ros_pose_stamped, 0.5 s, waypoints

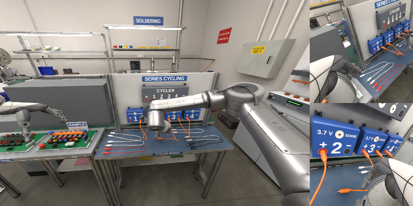R 642 -80 875, 19 14 -97, 68 -73 3, 10, tips 17 32 122, 18 70 124, 7 47 80, -11 43 71. L 513 401 1059, -12 -32 -94, -94 34 1, 104, tips 9 10 133, 25 -112 135, 6 -113 135, -11 -113 131. Base. Camera 146 -5 1340, 90 -7 -44, -8 -100 0
right_pose: {position: {x: 0.6420, y: -0.0796, z: 0.8753}, orientation: {x: -0.923, y: -0.366, z: -0.112, w: 0.029}}
right_gripper: {position: 0.0098}
right_thumb: {thumb_x: 0.0167, thumb_y: 0.0324, thumb_z: 0.1219}
right_index: {index_x: 0.0179, index_y: 0.0698, index_z: 0.1236}
right_middle: {middle_x: 0.0070, middle_y: 0.0470, middle_z: 0.0797}
right_ring: {ring_x: -0.0107, ring_y: 0.0431, ring_z: 0.0712}
left_pose: {position: {x: 0.5126, y: 0.4006, z: 1.0594}, orientation: {x: 0.566, y: -0.806, z: 0.098, w: 0.144}}
left_gripper: {position: 0.1037}
left_thumb: {thumb_x: 0.0088, thumb_y: 0.0100, thumb_z: 0.1331}
left_index: {index_x: 0.0249, index_y: -0.1124, index_z: 0.1349}
left_middle: {middle_x: 0.0065, middle_y: -0.1126, middle_z: 0.1353}
left_ring: {ring_x: -0.0113, ring_y: -0.1133, ring_z: 0.1313}
base: {forward: 0.0000, left: 0.0000, turn_left: 0.000}

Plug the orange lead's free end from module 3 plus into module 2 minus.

right_pose: {position: {x: 0.6482, y: -0.0758, z: 0.8147}, orientation: {x: -0.854, y: -0.516, z: -0.067, w: -0.008}}
right_gripper: {position: 0.0095}
right_thumb: {thumb_x: 0.0173, thumb_y: 0.0322, thumb_z: 0.1219}
right_index: {index_x: 0.0176, index_y: 0.0697, index_z: 0.1236}
right_middle: {middle_x: 0.0070, middle_y: 0.0469, middle_z: 0.0794}
right_ring: {ring_x: -0.0107, ring_y: 0.0431, ring_z: 0.0713}
left_pose: {position: {x: 0.5127, y: 0.4005, z: 1.0595}, orientation: {x: 0.566, y: -0.806, z: 0.098, w: 0.144}}
